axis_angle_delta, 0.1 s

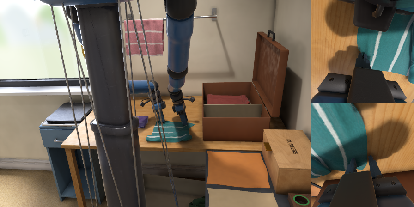R 518 -86 776, 3 -26 -97, 98 21 -3, 39. L 485 51 788, 5 -19 -98, -98 -21 -1, 2. Base. Camera -895 -507 1516, 85 37 -38, 37 -93 -8

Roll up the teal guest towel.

right position: 0.0 0.0 -0.2; rotation: -0.36 -0.93 0.00 0.5; gripper: 3.6
left position: 0.0 0.0 0.0; gripper: 0.5
base: 0.0 0.0 0.0
